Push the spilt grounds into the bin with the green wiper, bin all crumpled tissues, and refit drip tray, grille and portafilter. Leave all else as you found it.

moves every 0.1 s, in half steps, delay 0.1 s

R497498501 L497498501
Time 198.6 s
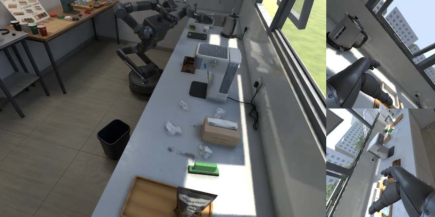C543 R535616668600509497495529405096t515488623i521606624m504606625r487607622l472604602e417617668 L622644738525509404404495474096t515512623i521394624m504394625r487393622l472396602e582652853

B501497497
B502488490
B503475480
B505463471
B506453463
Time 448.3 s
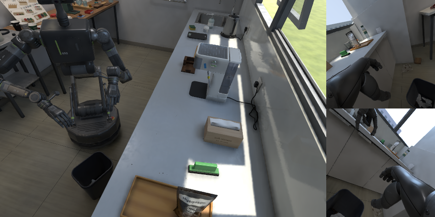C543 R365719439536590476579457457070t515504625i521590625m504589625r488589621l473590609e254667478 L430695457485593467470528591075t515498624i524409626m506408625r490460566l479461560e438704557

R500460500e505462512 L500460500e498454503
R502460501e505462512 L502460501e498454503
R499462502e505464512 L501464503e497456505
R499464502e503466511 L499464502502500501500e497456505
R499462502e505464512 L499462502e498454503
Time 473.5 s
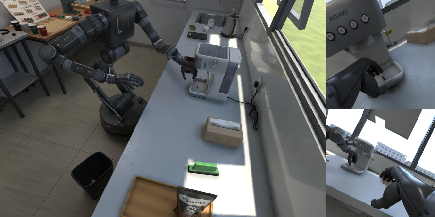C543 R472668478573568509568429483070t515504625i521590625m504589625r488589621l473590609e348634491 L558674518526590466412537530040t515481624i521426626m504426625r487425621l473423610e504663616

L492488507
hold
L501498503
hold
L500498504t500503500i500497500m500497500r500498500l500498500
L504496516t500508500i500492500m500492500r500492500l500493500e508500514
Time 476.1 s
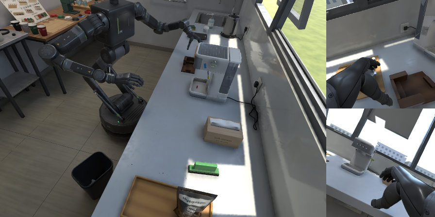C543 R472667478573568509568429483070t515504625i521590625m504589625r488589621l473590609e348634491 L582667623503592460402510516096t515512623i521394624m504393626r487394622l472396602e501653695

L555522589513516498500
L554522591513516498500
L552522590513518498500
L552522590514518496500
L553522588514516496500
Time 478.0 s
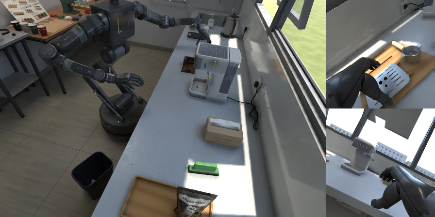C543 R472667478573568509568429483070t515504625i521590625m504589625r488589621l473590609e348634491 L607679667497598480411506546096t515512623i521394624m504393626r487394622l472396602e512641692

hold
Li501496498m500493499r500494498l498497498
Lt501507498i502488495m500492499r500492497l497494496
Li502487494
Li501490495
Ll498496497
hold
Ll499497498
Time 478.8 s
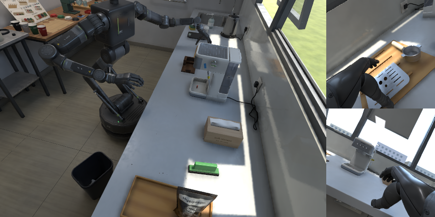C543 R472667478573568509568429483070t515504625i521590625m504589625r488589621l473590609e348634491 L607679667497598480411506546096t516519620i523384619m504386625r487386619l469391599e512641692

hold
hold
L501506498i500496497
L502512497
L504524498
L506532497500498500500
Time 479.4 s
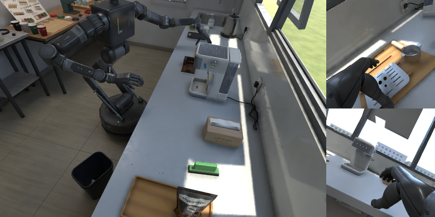C543 R472667478573568509568429483070t515504625i521590625m504589625r488589621l473590609e348634491 L608681667497598480411506546096t516519620i522383619m504386625r487386619l469389598e512642691

L505536496
L504534498
L504528498
L501520498
L500512500
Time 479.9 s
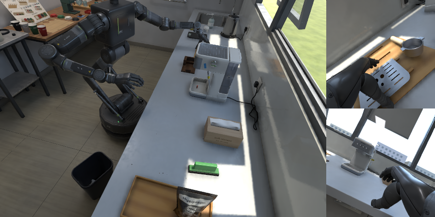C543 R472667478573568509569429483070t515504625i521590625m504589625r488589621l473590609e348634491 L609690666497598480411506545096t516519620i522383619m504386625r487386619l469389598e513644688

L500508500
hold
hold
hold
Lt499490504m500511503r500509503
Lt498487503r499511504
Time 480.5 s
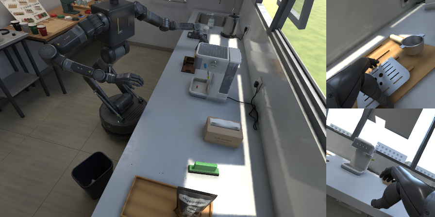C543 R472667478573568509569429483070t515504625i521590625m504589625r488589621l473590609e348634491 L609691666497598480411506545096t516518621i522383619m504387625r487387619l469389598e513645687

Lt498488503m500511502r499511503
Lt497491501m500511501r500511502
Lt495490500m500511501
Lt494493500m500511501r501508501
Lt493493500m500511501r501511501
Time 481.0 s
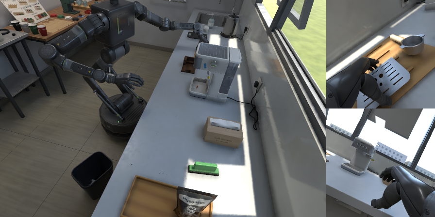C543 R472667478573568509568429483070t515504625i521590625m504589625r488589621l473590609e348634491 L609691666497598480411506545096t513510622i522383619m503396627r487400623l469389598e513645687

Lt492493500m500512501
hold
hold
Lt497491501m501510501
Lt498491501
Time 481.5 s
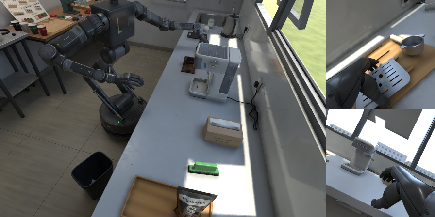C543 R472667478573568509568429483070t515504625i521590625m504589625r488589621l473590609e348634491 L609691666497598480411506545096t509511621i522383619m504397627r487400623l469389598e513645687

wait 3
L498496499
L498486499
L500476500
L502462501
L500452500
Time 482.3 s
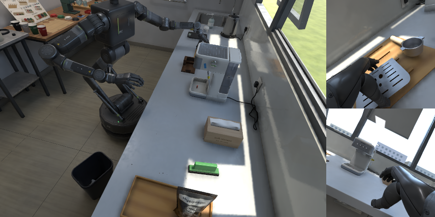C543 R473667478573568509569429483070t515504625i521590625m504589625r488589621l473590609e348634491 L609687666497598480411506545096t509512621i522383619m504398627r487401623l469389598e513644689

L500452500
L501454498
L501464498
L498478499
L498488499
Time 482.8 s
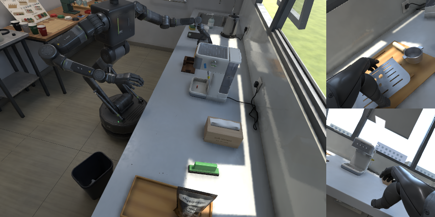C543 R472667478573568509569429483070t515504625i521590625m504589625r488589621l473590609e348634491 L609677666497598480411506545096t509512621i522383619m504398627r487401623l469389598e513640691

hold
hold
hold
L493492484
L486486469
L474476446
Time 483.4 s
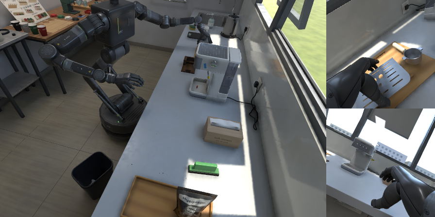C543 R473667478573568509569429483070t515504625i521590625m504589625r488589621l473590609e348634491 L608676664497598480411506545096t509512621i522383619m504398627r487401623l469389598e512641692

L464468426498500499500
L457464415
L454464411498502499500
L454468407498502499500
L455476405
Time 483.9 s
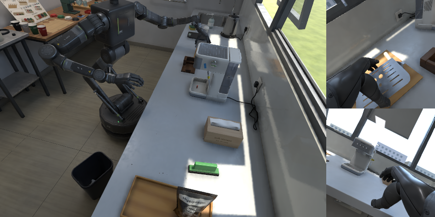C543 R472667478573568509568429483070t515504625i521590625m504589625r488589621l473590609e348634491 L597667643498598479411508545096t509512621i522383619m504398627r487401623l469389598e509644694

L454486404
L454494404500502500500
L454498404498504499500
L455498402
L455498402499502502500
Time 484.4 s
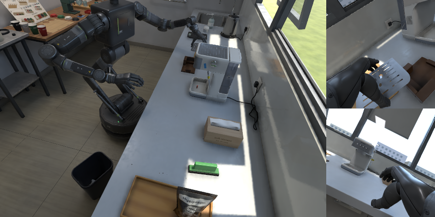C543 R472667478573568509569429483070t515504625i521590625m504589625r488589621l473590609e348634491 L584665616498598479412509547096t509512621i522383619m504398627r487401623l469389598e511649686

L454498404
L452498403500504500500
L454498404
L453500401
L454498404500502500500
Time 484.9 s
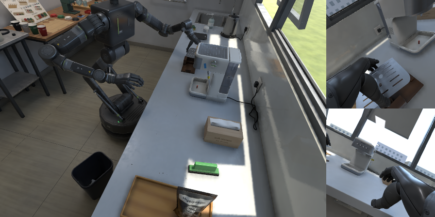C543 R472668478573568509569429483070t515504625i521590625m504589625r488589621l473590609e348634491 L572665589497598479413508548096t509512621i522383619m504398627r487401623l469389598e515655670

L454498404500504500500
L454498404
L455500405500502500500
L456500403
L464506403e500500419
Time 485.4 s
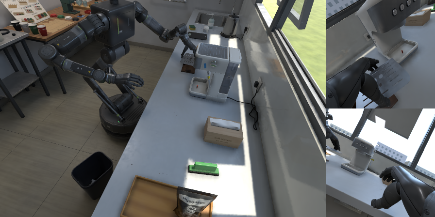C543 R472668478573568509569429483070t515504625i521590625m504589625r488589621l473590609e348634491 L560665565497598479414508550096t509512621i522383619m504398627r487401623l469389598e517658653

L471512402498498499500e497498417
L481520401498492499500e490498413
L491526400499490502500e486496409
L495528400500490500500e483490409
L496530403498490499500
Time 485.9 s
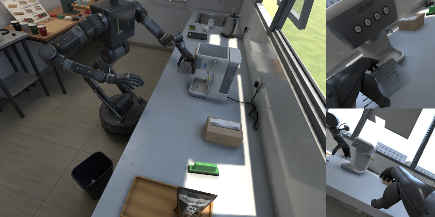C543 R472668478573568509568429483070t515504625i521590625m504589625r488589621l473590609e348634491 L553671534497598479411507545096t509512621i522383619m504398627r487401623l469389598e514657624

L503526419498490499500
L514524436500492500500
L525522461499496502500
L534518481
L540518491499500502500
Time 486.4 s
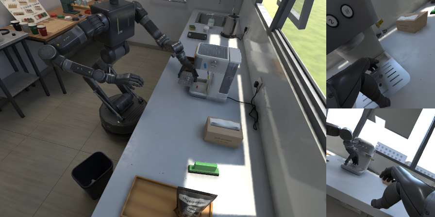C543 R472668477573568509569429483070t515504625i521590625m504589625r488589621l473590609e348634491 L556679516498598479409507540096t509512621i522382619m504398627r487401623l469389598e510651609

L541516493e511470485
L539516492499500502500e515464486
L535514495499498502500e515466486
L525510496e510472487
L517504498500500500500e506480490
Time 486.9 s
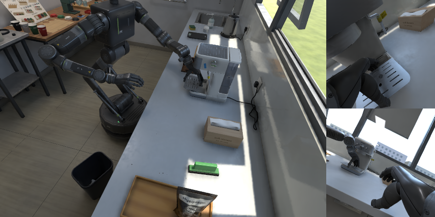C543 R472668477573568509569429483070t515504625i521590625m504589625r488589621l473590609e348634491 L566684513496598479408505539096t509512621i522382619m504398627r487401623l469389598e513643606

hold
hold
L501496503
hold
hold
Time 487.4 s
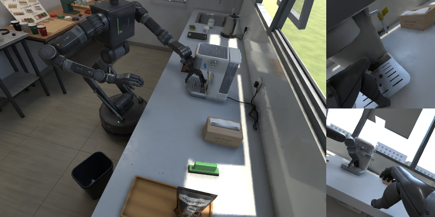C543 R472668477573568509569429483070t515504625i521590625m504589625r488589621l473590609e348634491 L568684513496598479408505540096t509512621i522382619m504398627r487401623l469389598e514642605

hold
hold
L498496503
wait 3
L501496503
L503498502501498503500e502488497
L505500503e506484497
